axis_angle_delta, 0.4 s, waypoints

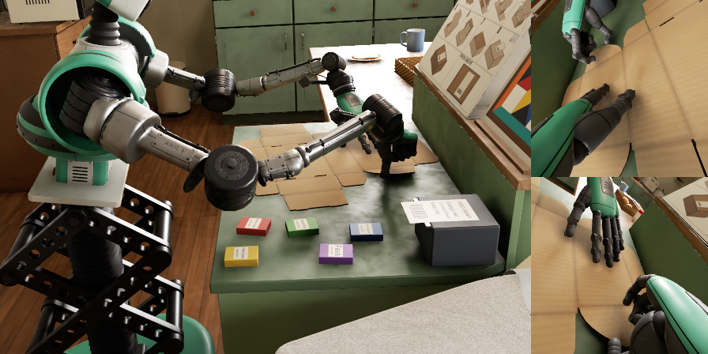R 672 -126 10, 8 12 -99, 55 82 14, 30, tips 15 16 107, 16 78 107, 6 44 75, -10 40 66, -21 39 59. L 640 90 -15, 1 2 -100, -34 94 1, 49, tips 69 -88 87, 34 -145 94, 5 -159 96, -23 -148 93, -49 -124 82. Base. Camera 271 -1309 567, 9 90 -42, 99 -12 -5

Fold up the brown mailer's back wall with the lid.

right position: 0.2 1.2 1.8; rotation: 0.83 0.04 0.56 0.2; gripper: 2.7; thumb: 0.0 0.3 -0.2; middle: 0.0 0.0 0.0; ring: 0.0 0.0 0.0; little: 0.0 0.0 0.0
left position: -0.1 0.2 -1.3; rotation: 0.86 0.51 -0.03 4.3; gripper: 3.3; thumb: 0.0 0.0 0.0; index: -0.1 0.1 0.0; middle: 0.3 1.9 1.9; ring: 0.0 0.1 0.0; little: 0.0 0.0 0.0
base: 0.0 0.0 0.0
